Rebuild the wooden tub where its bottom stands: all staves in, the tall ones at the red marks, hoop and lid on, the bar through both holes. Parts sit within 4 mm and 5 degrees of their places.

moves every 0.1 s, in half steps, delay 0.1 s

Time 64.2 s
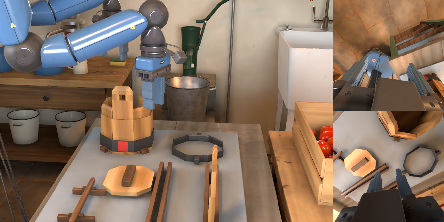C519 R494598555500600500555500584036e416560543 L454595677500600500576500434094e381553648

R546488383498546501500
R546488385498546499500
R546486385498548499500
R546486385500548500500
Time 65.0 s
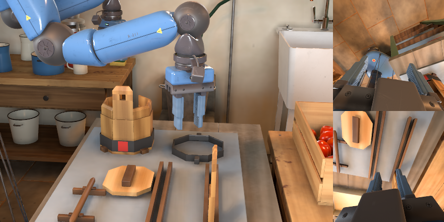C519 R514593504500600500596500527036e438552528 L454595677500600500576500435094e381553648

R544488394500544500500
R539488405498540499500
R528490430498528499500
R519494457499518498500
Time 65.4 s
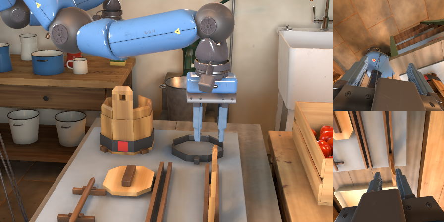C519 R523590482500600500600500496036e450542516 L454595677500600500576500434094e381553648

R509496481
hold
R500498500498500501500
hold
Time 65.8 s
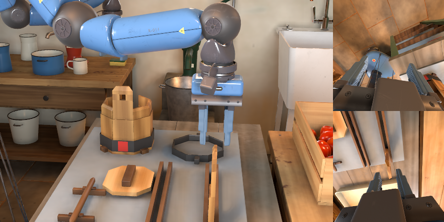C519 R524590478500600500600500491036e453538513 L454595677500600500576500434094e381553648

hold
R501516502
R501536502
R500556500
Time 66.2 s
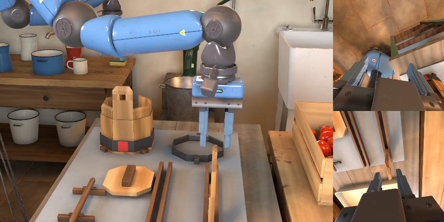C519 R525592478500600500600500491036e453538513 L454595677500600500576500434094e381553648

R500568500501498498500
R500568500
R500558500500500500464
R500536500
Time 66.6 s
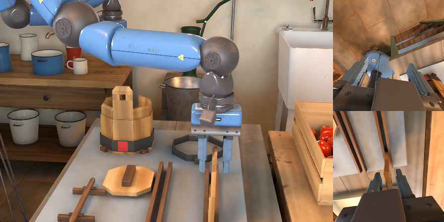C519 R525606478500600500600500491036e453538513 L454595677500600500576500435094e381553648

R500518500
hold
R498500501
hold
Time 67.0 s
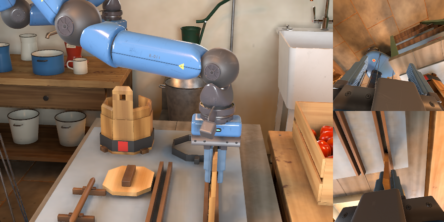C519 R525610478500600500600500491013e454537512 L454595677500600500576500435094e381553648

hold
hold
R500488500
R500474500
R500456500
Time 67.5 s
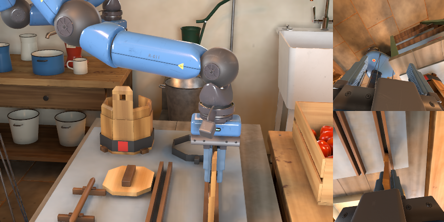C519 R525609478500600500600500491013e454537513 L454595677500600500576500435094e381553648

R499444504
R495452520500506500500
R491470540500514500500
R487486570500522500500
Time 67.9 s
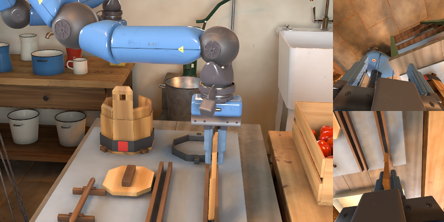C519 R524599480501600500599499489013e452539514 L454595677500600500576500435094e381553648

R484494598500530500500
R479500614501536502500
R476500619501538502500
R476500621502538499500
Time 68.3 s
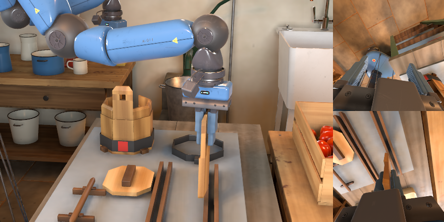C519 R521598499500600499595499468013e445547524 L454595677500600500576500435094e381553648

R478500621502540499500
R478500621500540500500
R478500621501538502500
R478500621502538501500
